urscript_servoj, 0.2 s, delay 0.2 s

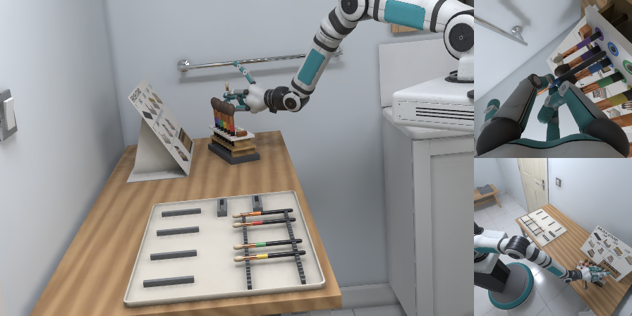R joints 5 69 72 -22 -53 -77, 934 -1 185, 98 21 -1, -21 98 0, 12, tips 0 -9 148, -20 7 93, 9 13 148, -9 14 149, -109 -35 131. Torso joints 722. Base. Camera -679 1520 571, 70 -66 -26, -70 -71 -10
servoj([0.0859, 1.2077, 1.2540, -0.3764, -0.9230, -1.3424])
rq_move(236)
set_thumb([0.000, -0.009, 0.148])
set_index([-0.020, 0.007, 0.093])
set_middle([0.009, 0.013, 0.148])
set_ring([-0.009, 0.014, 0.149])
set_little([-0.109, -0.035, 0.131])
set_torso([0.722])
set_base([0.000, 0.000, 0.0000])

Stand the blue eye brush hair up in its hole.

servoj([0.0875, 1.2397, 1.2318, -0.3742, -0.9389, -1.3264])
rq_move(255)
set_thumb([0.000, -0.005, 0.146])
set_middle([0.009, 0.011, 0.147])
set_ring([-0.009, 0.011, 0.149])
set_little([-0.110, -0.036, 0.130])
